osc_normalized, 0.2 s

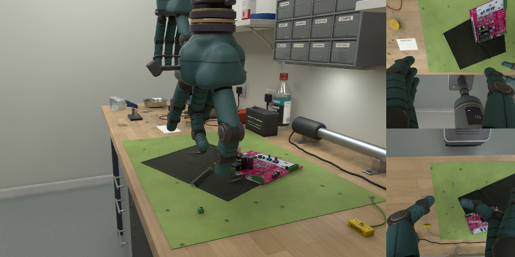R 653 -216 143, 0 2 -100, 2 100 2, 75, tips 0 -64 232, 37 164 206, 0 39 219, -37 164 206. L 720 221 301, 0 0 -100, 0 -100 0, 202, tips 0 120 232, 37 -117 234, 0 -117 234, -37 -117 234. Camera 420 -761 353, 33 91 -26, 94 -34 0

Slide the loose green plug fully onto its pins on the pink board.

[-0.026, 0.027, -0.116, 0.000, 0.000, 0.000, 0.45, 0.000, 0.044, 0.000, 0.000, 0.000, 0.000, 0.000, -0.037, 0.001, 0.000, 0.000, 0.000, 0.000, 0.000, 0.000, 0.000, 0.000, 0.000, -1.00, 0.000, 0.000, 0.000, 0.000, 0.000, 0.000, 0.000, 0.000, 0.000, 0.000, 0.000, 0.000]
